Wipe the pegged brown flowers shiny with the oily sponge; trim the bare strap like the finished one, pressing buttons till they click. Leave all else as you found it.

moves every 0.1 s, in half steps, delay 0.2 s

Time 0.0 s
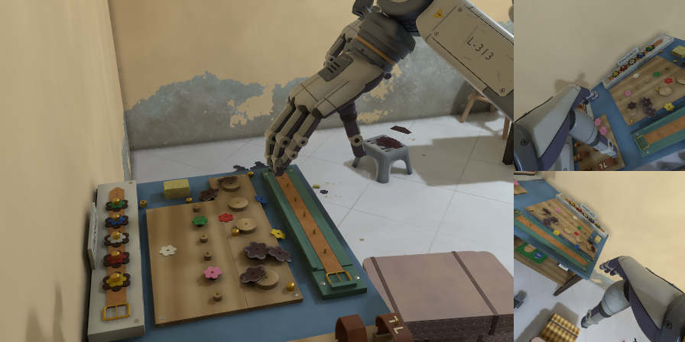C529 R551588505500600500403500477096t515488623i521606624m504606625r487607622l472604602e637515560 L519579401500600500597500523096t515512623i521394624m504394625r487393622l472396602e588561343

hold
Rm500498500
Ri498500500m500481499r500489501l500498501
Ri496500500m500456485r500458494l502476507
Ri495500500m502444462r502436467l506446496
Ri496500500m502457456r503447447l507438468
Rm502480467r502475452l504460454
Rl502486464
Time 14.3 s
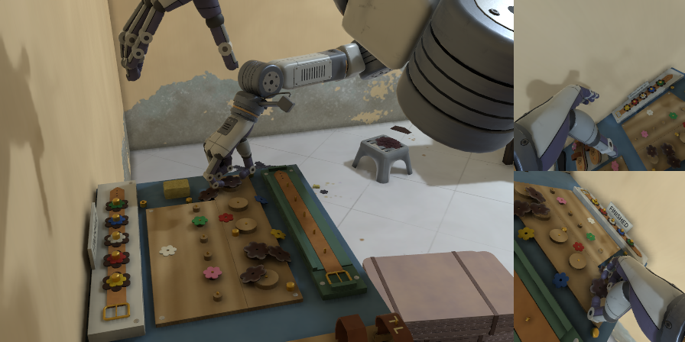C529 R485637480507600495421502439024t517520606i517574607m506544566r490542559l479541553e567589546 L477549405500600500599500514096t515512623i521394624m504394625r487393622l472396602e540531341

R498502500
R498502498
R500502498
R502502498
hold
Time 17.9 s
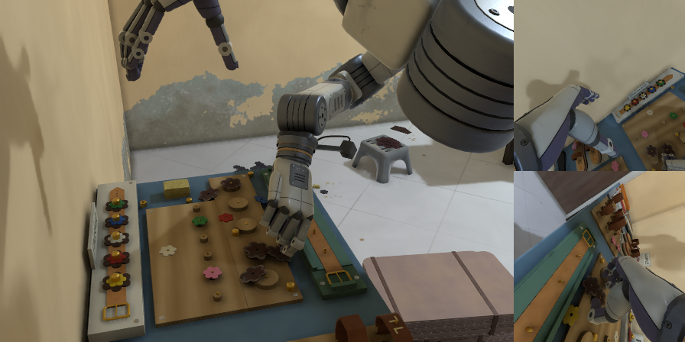C529 R506633424458590490522500402028t516517607i516577608m506544574r490540566l479539560e553598525 L477549405500600500599500514096t515512623i521394624m504394625r487393622l472396602e540531341

hold
R500502500
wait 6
R498506500
R498512500500502500500
R498516500
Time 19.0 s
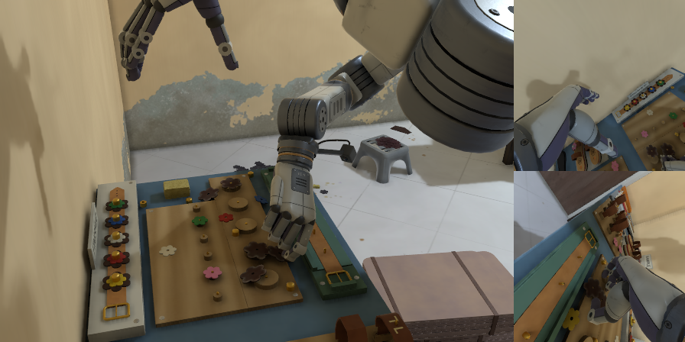C529 R507634423458590490523500403028t516517607i516577608m506544574r490540566l479539560e553598524 L477549405500600500599500514096t515512623i521394624m504394625r487393622l472396602e540531341

R498516500
R498514500
R500510500
hold
R500502500
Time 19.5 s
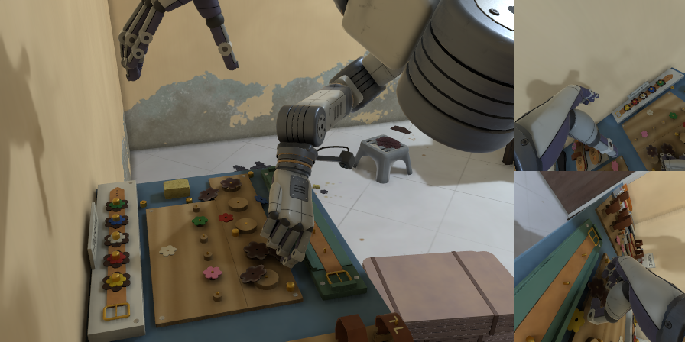C529 R506637423458590490522500403028t516517607i516577608m506544574r490540566l479539560e554599524 L477549405500600500599500514096t515512623i521394624m504394625r487393622l472396602e540531341

hold
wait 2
Rt500505500i501495500
hold
Ri500495500
Rt500499499i500499499
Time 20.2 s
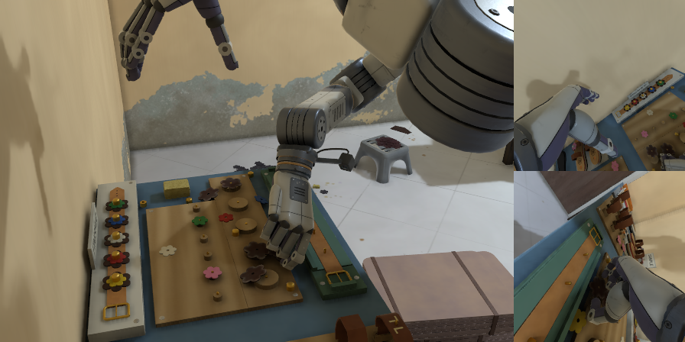C529 R506638423458590490522500403027t516517607i516576608m506544574r490540566l479539560e554599523 L477549405500600500599500514096t515512623i521394624m504394625r487393622l472396602e540531341

Rt500502499i500497499m500500499r500500499l500500499
R500502500t500503499i501496498m500500497r500500497l500500497
Rt500505500i501496499
Rt500505499i501495499m500500497r500500497l501500497
Rm500500497r500500497l501501498
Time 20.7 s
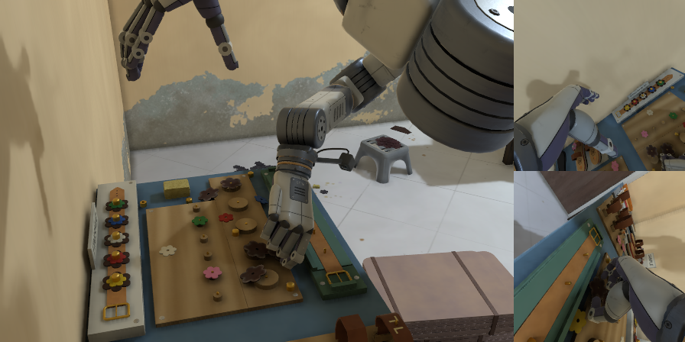C529 R506638423458590490522500403024t517519607i517573607m506544572r490540564l479539558e554599523 L477549405500600500599500514096t515512623i521394624m504394625r487393622l472396602e540531341

Rm500500497l501501498
Rm500500497r500500497l500500498
Rm500500497r500500497l500500498
hold
Rm501500497r499501498l500501498
